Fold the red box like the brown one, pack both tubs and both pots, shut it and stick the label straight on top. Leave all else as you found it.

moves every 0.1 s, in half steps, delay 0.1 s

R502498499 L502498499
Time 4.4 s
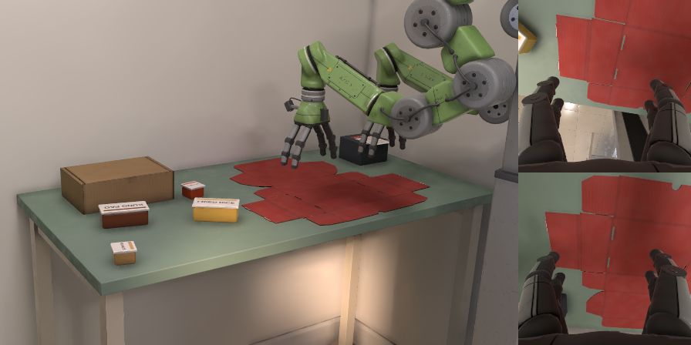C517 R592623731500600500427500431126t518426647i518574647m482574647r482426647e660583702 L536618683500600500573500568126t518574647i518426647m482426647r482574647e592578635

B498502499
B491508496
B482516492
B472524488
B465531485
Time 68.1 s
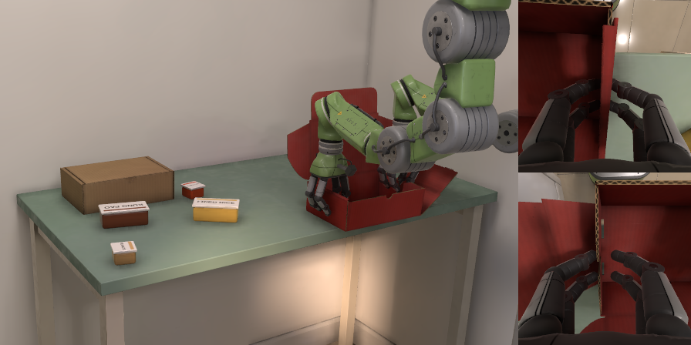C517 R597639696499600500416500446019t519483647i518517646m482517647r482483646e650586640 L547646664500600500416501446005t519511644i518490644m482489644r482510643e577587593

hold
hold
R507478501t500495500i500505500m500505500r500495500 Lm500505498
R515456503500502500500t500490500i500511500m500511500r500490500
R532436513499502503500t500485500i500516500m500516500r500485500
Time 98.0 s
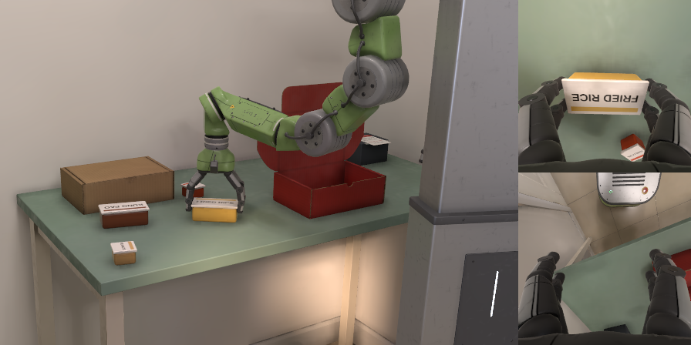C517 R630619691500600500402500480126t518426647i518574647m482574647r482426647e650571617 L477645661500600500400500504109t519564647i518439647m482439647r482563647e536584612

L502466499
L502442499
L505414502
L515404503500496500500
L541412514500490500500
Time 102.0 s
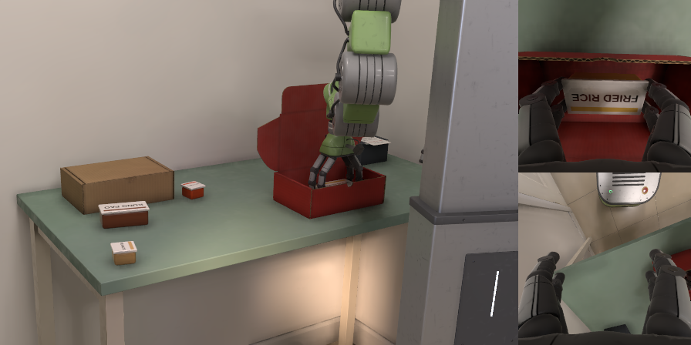C517 R631619691500600500402500480126t518426647i518574647m482574647r482426647e650571617 L555642694500600499416500446109t519563647i518439647m482439647r482562647e553575617

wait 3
L501498497t500495501i500508502m500509502r500491502
Lt501500500i500500501m500500501r500500501
Lt500501500i500499500m500499500r500501500
Lt500502500i500499500m500499500r500501500
Lt500502500i500499500m500499500r500502500
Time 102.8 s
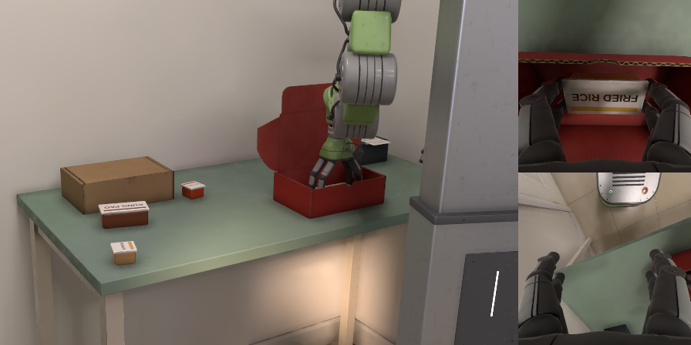C517 R631619691500600500402500480126t518426647i518574647m482574647r482426647e650571617 L555644694500600500416500446113t519566647i518436647m482436647r482564647e553576617

L500500500t500502500i500498500m500498500r500502500
Lt500507500i500491500m500491500r500509500
Lr500507500
Lt499504500
hold
hold
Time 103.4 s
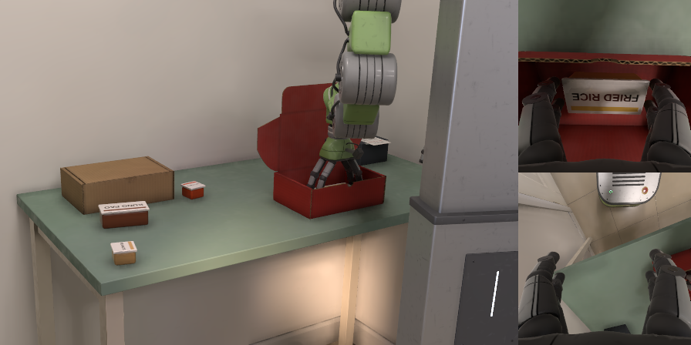C517 R631619691500600500402500480126t518426647i518574647m482574647r482426647e650571617 L555644694500600500416500446126t518573647i518427647m482427647r482573647e553576617

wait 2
L501498497
L501496497
L499492498
L499480498
L499460498
L501434497
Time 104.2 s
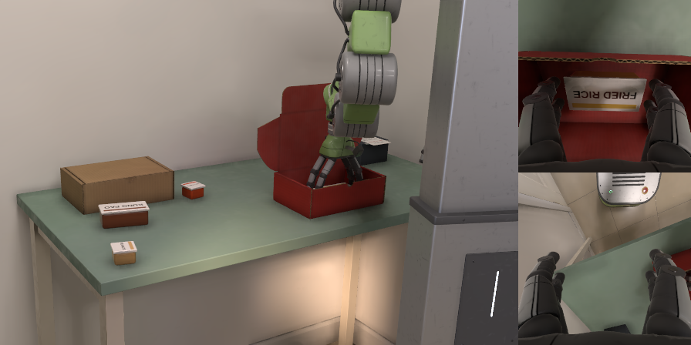C517 R631619691500600500402500480126t518426647i518574647m482574647r482426647e650571617 L555641694500600500416500446126t518573647i518427647m482427647r482573647e553576617

L500408500
L502406499
L499420498
L499448498
L499476498
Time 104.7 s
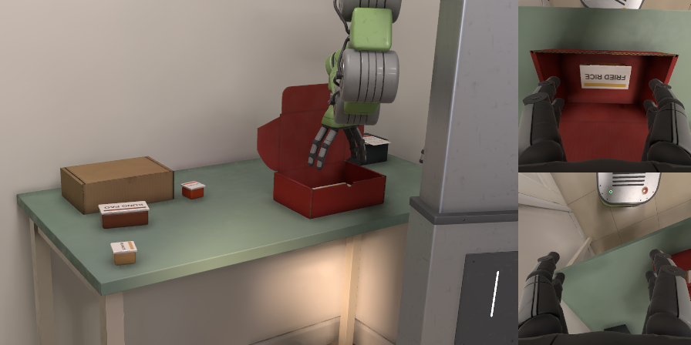C517 R631619691500600500402500480126t518426647i518574647m482574647r482426647e650571617 L555621694500600501416500446126t518573647i518427647m482427647r482573647e553568617

hold
hold
hold
L482498487
L461496473
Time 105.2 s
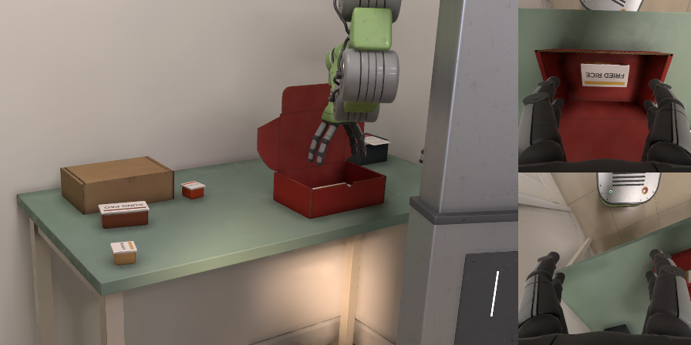C517 R631619691500600500402500480126t518426647i518574647m482574647r482426647e650571617 L555619694500600500416500446126t518573647i518427647m482427647r482573647e553567618

L432496461
L411496456
L398496461500498500500
L393496468
L390496472499498503500
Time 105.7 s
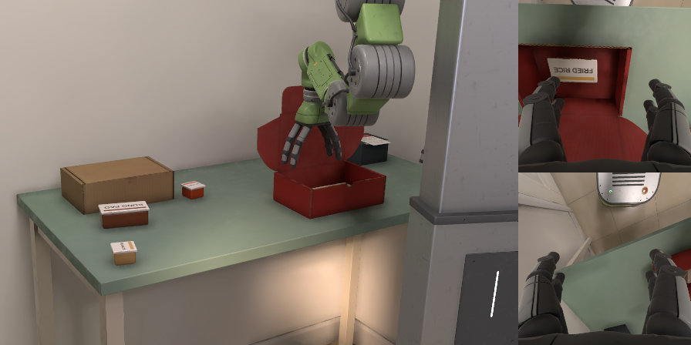C517 R631619691500600500402500480126t518426647i518574647m482574647r482426647e650571617 L535619685501600500416501445126t518573647i518427647m482427647r482573647e551568611

L393496468
L397494459498498501500
L400494451
L400494444
L403496440
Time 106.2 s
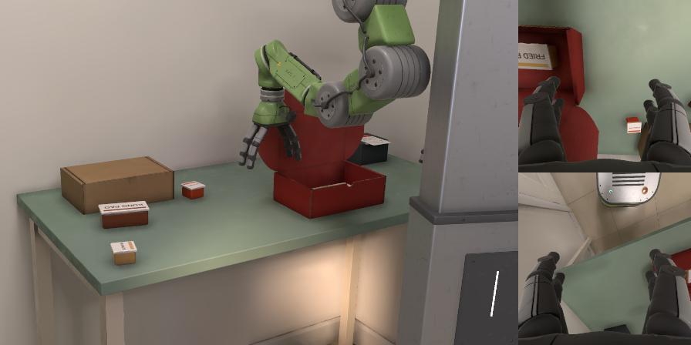C517 R631619691500600500402500480126t518426647i518574647m482574647r482426647e650571617 L508618675501600500417501444126t518573647i518427647m482427647r482573647e546568610

L407496436502498504500
L412494431
L419496423
L423494418
L426494415
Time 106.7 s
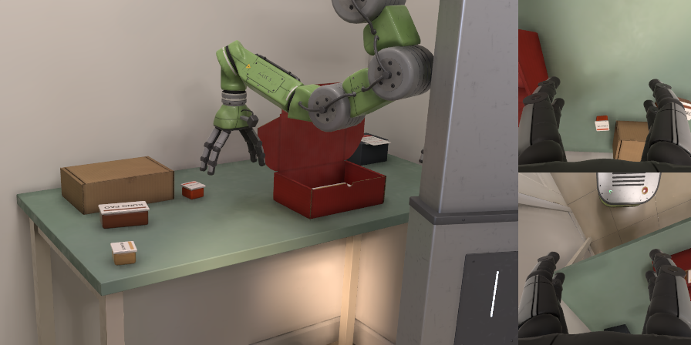C517 R630619691500600500402500480126t518426647i518574647m482574647r482426647e650571617 L485617657501600501417501444126t518573647i518427647m482427647r482573647e542569608

L426494415498498501500
L420496420
L416496431499498503500
L427496448
L447496464
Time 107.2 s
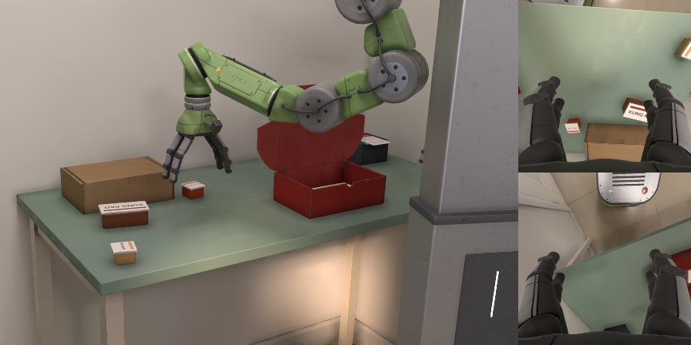C517 R630619691500600500402500480126t518426647i518574647m482574647r482426647e650571617 L465616638500600501418501443126t518573647i518427647m482427647r482573647e535569607

L472496481
hold
hold
hold
hold
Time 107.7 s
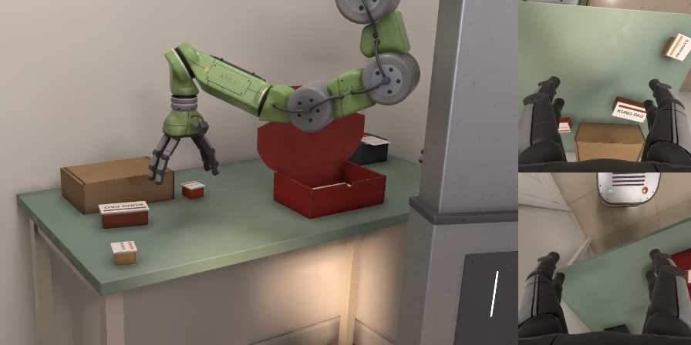C517 R630619691500600500402500480126t518426647i518574647m482574647r482426647e650571617 L460616635500600500418500443126t518573647i518427647m482427647r482573647e530569607

hold
hold
L502498499
hold
L504498498
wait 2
L483500507503504501500t500501500i500499500m500499500r500501500
L460502514505508502500
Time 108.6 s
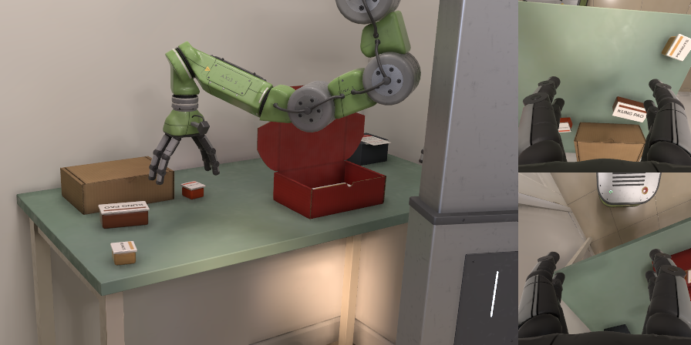C517 R630619691500600500402500480126t518426647i518574647m482574647r482426647e650571617 L460616635499600500418500443126t518573647i518427647m482427647r482573647e530569607

L431506523511514503500
L412508530514518506500
L402508533515520508500
L402510533515522510500
L412520530514520509500
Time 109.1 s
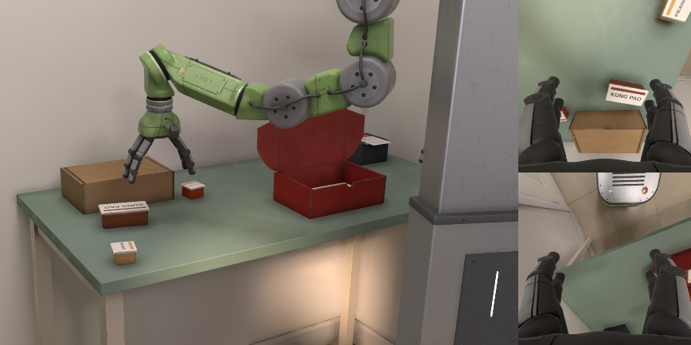C517 R630619691500600500402500480126t518426647i518574647m482574647r482426647e650571617 L442618641498600509411502454126t518574647i518426647m482426647r482574647e516568611

L427534525512516510500
L446554517509512509500
L464568512506508508500
L477562508505504504500
L487546505505502504500
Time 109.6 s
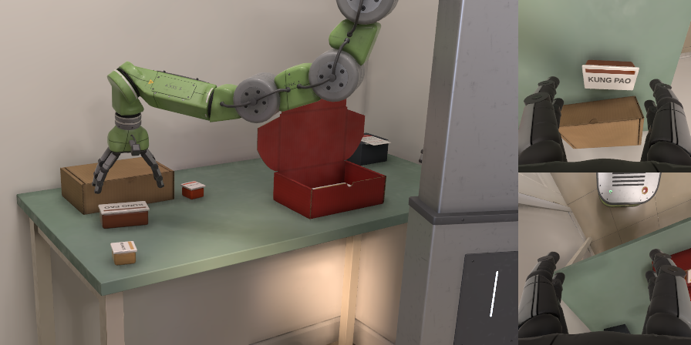C517 R630619691500600500402500480126t518426647i518574647m482574647r482426647e650571617 L424629648494598518406501466126t518574647i518426647m482426647r482574647e502567614

L494524501502502504500
hold
hold
hold
hold
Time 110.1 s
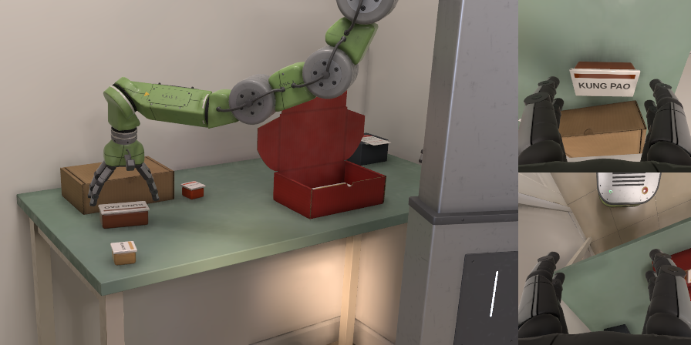C517 R630619691500600500402500480126t518426647i518574647m482574647r482426647e650571617 L422635648493598519405500467126t518574647i518426647m482426647r482574647e500568614

L502512499t500497500i500503500m500503500r500497500
L502526499t500495500i500505500m500505500r500495500
L502538499
L500542500t500496499i500503499m500504499r500497499
L502536499i500503500m500504500r500497500
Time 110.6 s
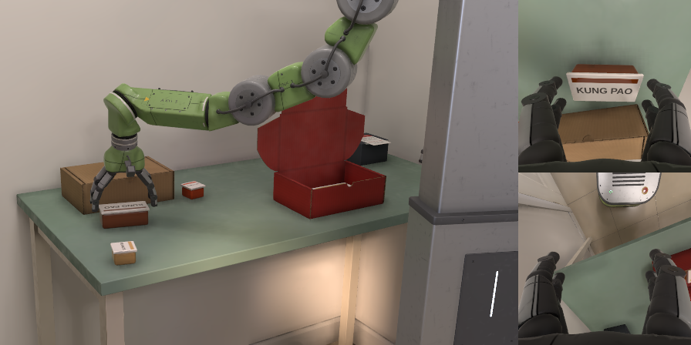C517 R630619691500600500402500480126t518426647i518574647m482574647r482426647e650571617 L422640649493598519405500467123t518569647i518431647m482431647r482569647e499568614

L502518499t500497500i500504500m500505500r500496500
Lt500497500i500504500m500505500r500496500
Lt500496500i500504500m500505500r500496500
Li500504500m500499500r500496500
L502498499t500497500i500504500m500499500r500501500
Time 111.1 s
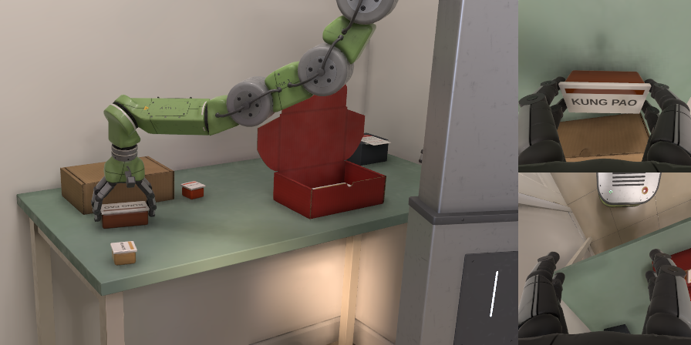C517 R630619691500600500402500480126t518426647i518574647m482574647r482426647e650571617 L422645649493598519405500467112t518564647i518436647m482436646r482564647e499569614

Lt500501500i500501500m500503500r500499500
Lt500497502i500507502m500511502r500492502
L502492499t500492502i500514502m500517502r500485502
L502486499t500488502i500517502m500518502r500482502
L502464499
L504438498
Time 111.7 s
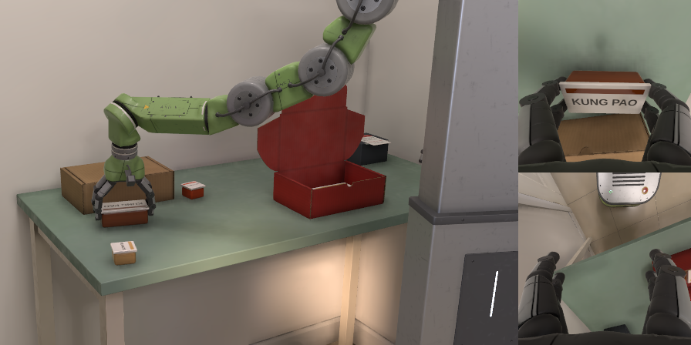C517 R630619691500600500402500480126t518426647i518574647m482574647r482426647e650571617 L422644649493598519406500467107t518562647i518439647m482438647r482562647e499569614

L508412498
L519400501502498499500t500491501
L543408509
L571430515500498500500
L596458520499496498500
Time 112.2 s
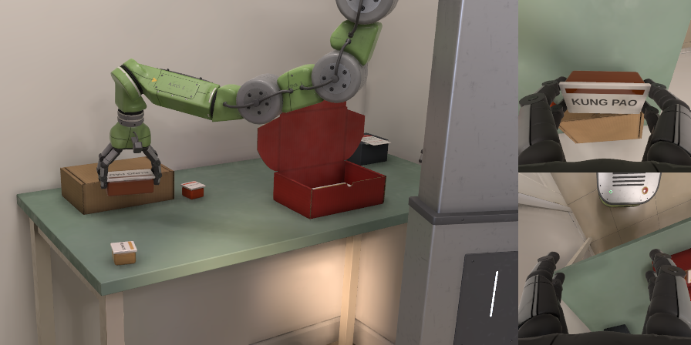C517 R630619691500600500402500480126t518426647i518574647m482574647r482426647e650571617 L427623650492598520406500466108t518562647i518439647m482438647r482562647e504567614

L607476523499494498500
L612490525
L614496524499496498500
L613498526501494497500
L612500529501494497500
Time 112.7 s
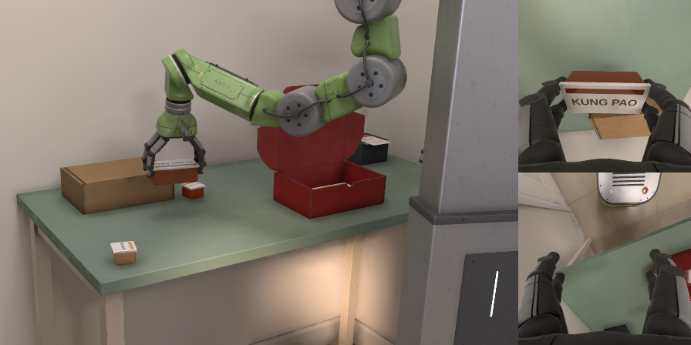C517 R630619691500600500402500480126t518426647i518574647m482574647r482426647e650571617 L454619656491598519408499462107t518562647i518439647m482438647r482562647e525573611

L606498539501496497500e566514483
L601498551499494498500e553510488
L598498562499494498500e540504495
L597498560497494495500e529498499
L599500543490496489500
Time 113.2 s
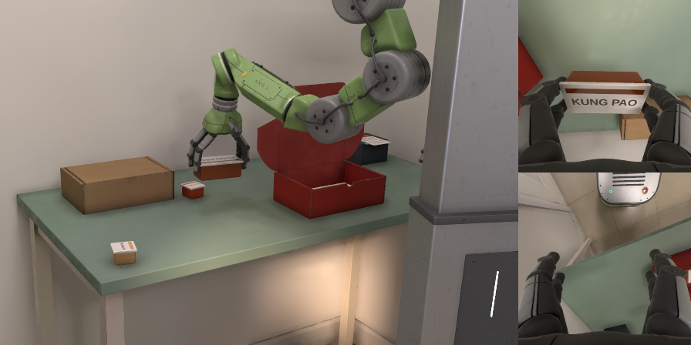C517 R630619691500600500402500480126t518426647i518574647m482574647r482426647e650571617 L480619669490598518410499457107t518562647i518439647m482438647r482562647e541575608

L603498525482498487500
L606498517479498486500
L605498519480496488500
L602500535489496497500
L596498554500494504500
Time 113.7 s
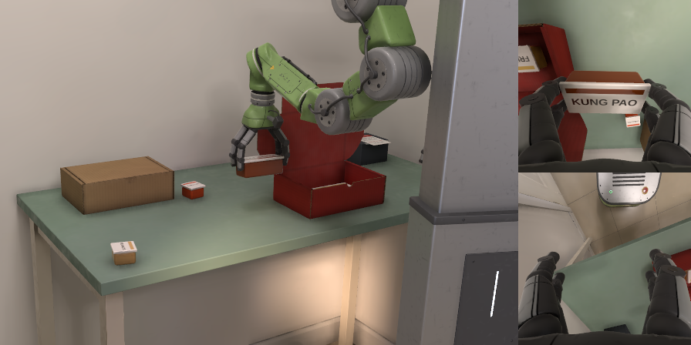C517 R630619691500600500402500480126t518426647i518574647m482574647r482426647e650571617 L506619676499600503412500453107t518562647i518439647m482438647r482562647e546571609

L593498566509494509500
L591498570515496510500
L590500568518496509500
L590498568519496506500
L590496568515496503500
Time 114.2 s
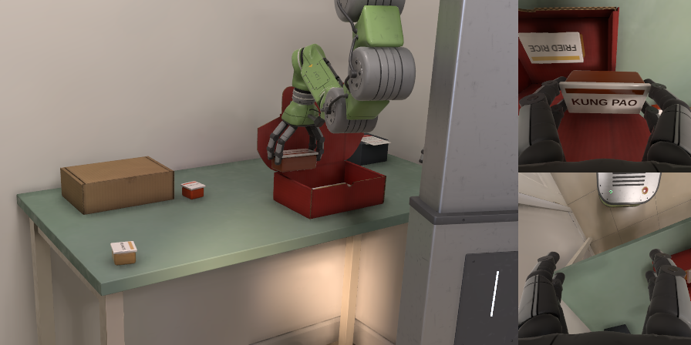C517 R631619691500600500402500480126t518426647i518574647m482574647r482426647e650571617 L529619693490599512414497449107t518562647i518439647m482438647r482562647e550572611

L586498565512496501500
L570498556506496499500
L550498539
L527496522502498499500
hold
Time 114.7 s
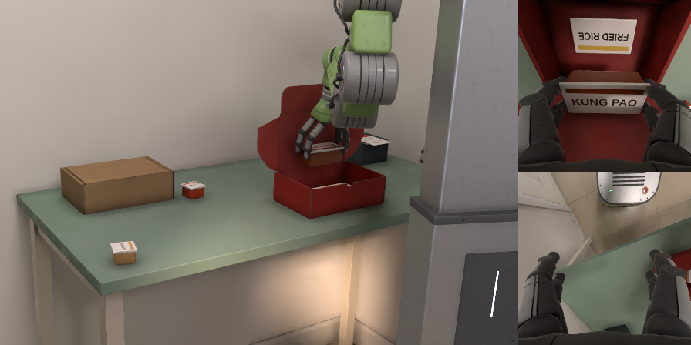C517 R631619691500600500402500480126t518426647i518574647m482574647r482426647e650571617 L547619708488598517416499446107t518562647i518439647m482438647r482562647e553571620

hold
hold
hold
hold
hold
L499498498
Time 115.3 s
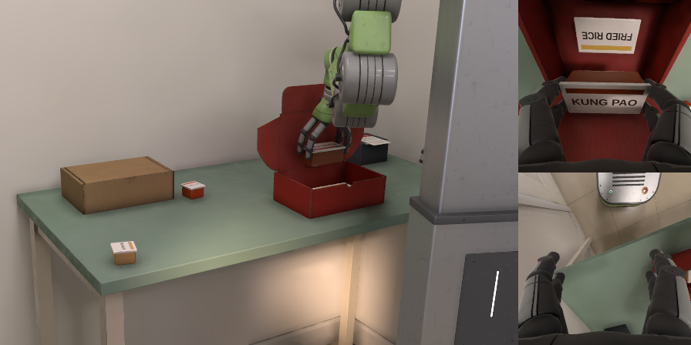C517 R631619691500600500402500480126t518426647i518574647m482574647r482426647e650571617 L547619708488598518416500446107t518562647i518439647m482438647r482562647e553571621

hold
hold
hold
L501516497
L501538497
L501562497
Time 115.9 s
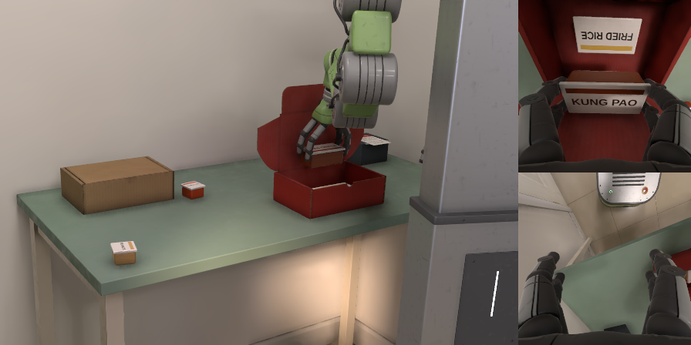C517 R631619691500600500402500480126t518426647i518574647m482574647r482426647e650571617 L547622708488598518416500446107t518562647i518439647m482438647r482562647e553571620

L501572497
L501572497
L501564497
L501550497
L501538497
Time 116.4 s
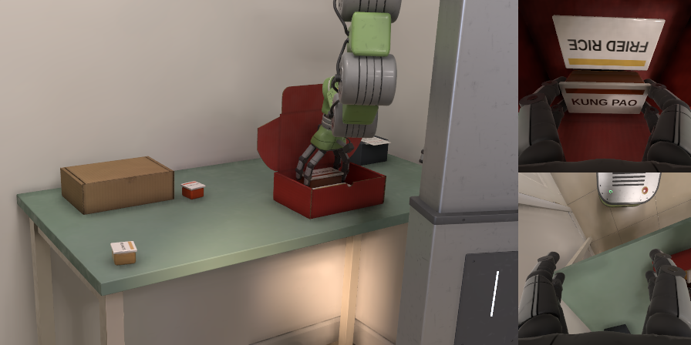C517 R631619691500600500402500480126t518426647i518574647m482574647r482426647e650571617 L547640708488598517416500446107t518562647i518439647m482438647r482562647e553576620

L501522497
L499512498
L499502498
hold
L501498497
hold
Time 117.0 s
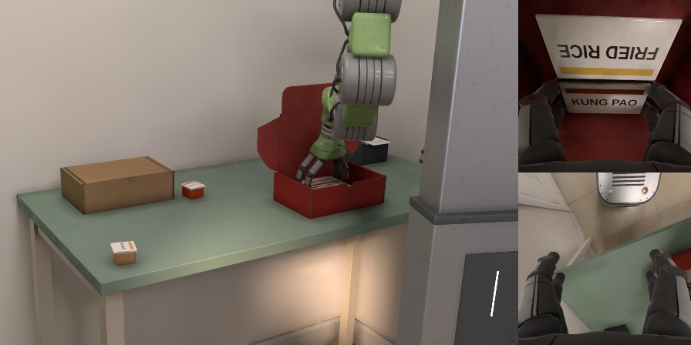C517 R631619691500600500402500480126t518426647i518574647m482574647r482426647e650571617 L547644708488598518416500446107t518562647i518439647m482438647r482562647e553578619

Lt500493502i500512502m500513502r500488502
Lt500498501i500504501m500504501r500496501
Lt500501500i500499500m500499500r500501500
Lt500501500i500499500m500499500r500501500
Lt500501500i500498500m500498500r500501500
Lt500502500i500498500m500498500r500502500
Lt500505500i500494500m500494500r500506500
Lt500508500i500492500m500492500r500509500
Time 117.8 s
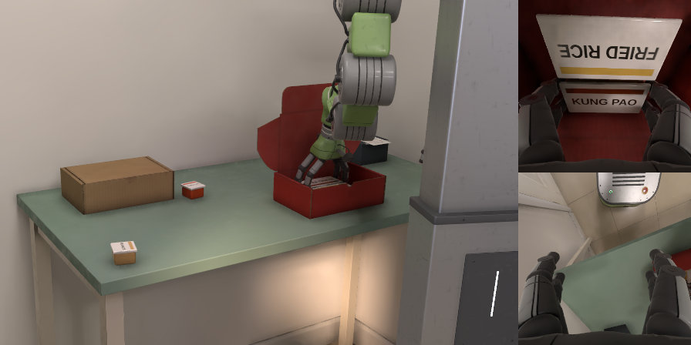C517 R631619691500600500402500480126t518426647i518574647m482574647r482426647e650571617 L547644708488598518416500446115t518566647i518435647m482435646r482566647e553578620

Li500493500r500506500
Lt500503500
hold
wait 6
L499496498
L499488498
